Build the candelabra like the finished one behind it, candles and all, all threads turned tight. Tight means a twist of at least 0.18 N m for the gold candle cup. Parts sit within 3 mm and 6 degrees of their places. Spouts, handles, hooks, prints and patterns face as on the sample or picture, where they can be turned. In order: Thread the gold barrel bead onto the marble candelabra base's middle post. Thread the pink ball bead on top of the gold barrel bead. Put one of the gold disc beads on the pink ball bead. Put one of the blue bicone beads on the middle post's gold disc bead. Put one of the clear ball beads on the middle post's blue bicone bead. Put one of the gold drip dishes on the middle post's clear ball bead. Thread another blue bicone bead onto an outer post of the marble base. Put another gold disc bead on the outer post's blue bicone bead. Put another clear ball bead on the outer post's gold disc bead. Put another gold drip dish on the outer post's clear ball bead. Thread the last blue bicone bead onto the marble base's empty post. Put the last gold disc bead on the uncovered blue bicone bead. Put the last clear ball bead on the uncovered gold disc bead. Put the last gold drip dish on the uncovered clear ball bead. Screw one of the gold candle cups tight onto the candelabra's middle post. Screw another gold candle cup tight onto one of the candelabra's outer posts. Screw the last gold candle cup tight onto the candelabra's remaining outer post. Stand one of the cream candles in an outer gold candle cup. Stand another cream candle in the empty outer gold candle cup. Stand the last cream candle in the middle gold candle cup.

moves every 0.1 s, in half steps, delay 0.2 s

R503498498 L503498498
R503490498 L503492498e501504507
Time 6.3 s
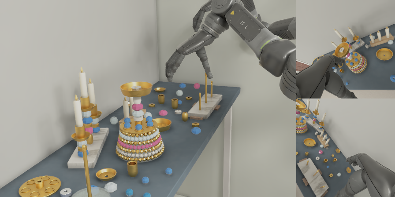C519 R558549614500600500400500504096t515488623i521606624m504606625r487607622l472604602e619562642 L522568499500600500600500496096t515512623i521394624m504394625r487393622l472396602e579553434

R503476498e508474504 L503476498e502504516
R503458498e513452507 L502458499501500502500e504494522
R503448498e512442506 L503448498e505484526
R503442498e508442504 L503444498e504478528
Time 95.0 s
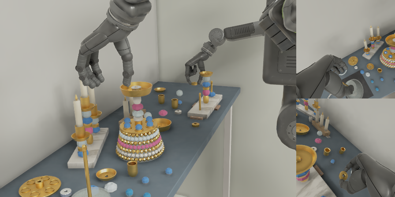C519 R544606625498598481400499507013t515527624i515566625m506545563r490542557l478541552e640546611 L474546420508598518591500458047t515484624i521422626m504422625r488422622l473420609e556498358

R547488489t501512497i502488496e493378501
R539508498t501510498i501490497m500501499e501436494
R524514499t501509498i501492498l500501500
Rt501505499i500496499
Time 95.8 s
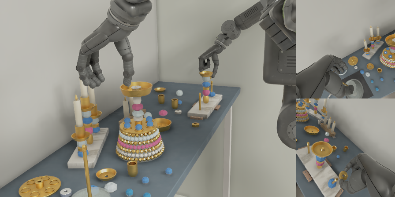C519 R558601622499598480400500504013t515527624i515566625m506545563r490543557l478542551e644512612 L474546420508598518591500458047t515484624i521422626m504422625r488422622l473420609e556498358

R518504481
R515506483500498500500
R508510491
R500512497
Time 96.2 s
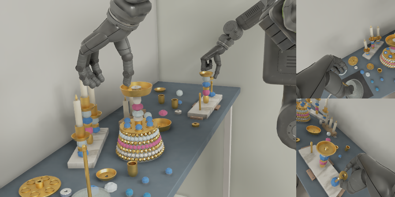C519 R560602619499598480400500504013t515527624i515566625m506544564r490542557l479541552e644510612 L474546420508598518591500458047t515484624i521422626m504422625r488422622l473420609e556498358

R498512501
R498508501
hold
hold
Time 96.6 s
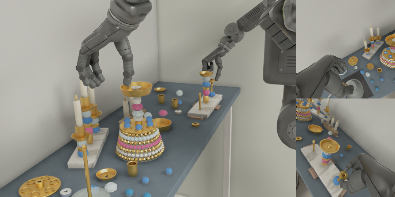C519 R561604618499598480400500503013t515528624i515566625m506544564r490542557l479541552e644511612 L474546420508598518591500458047t515484624i521422626m504422625r488422622l473420609e556498358

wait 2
R498514501
R498530501
R497540500
R497540500
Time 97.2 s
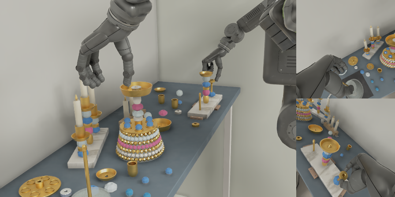C519 R561605618499598480400500503013t515528624i515566625m506544564r490542557l479541552e644512612 L474546420508598518591500458047t515484624i521422626m504422625r488422622l473420609e556498358

R498538501
R498532501
R498520501
hold
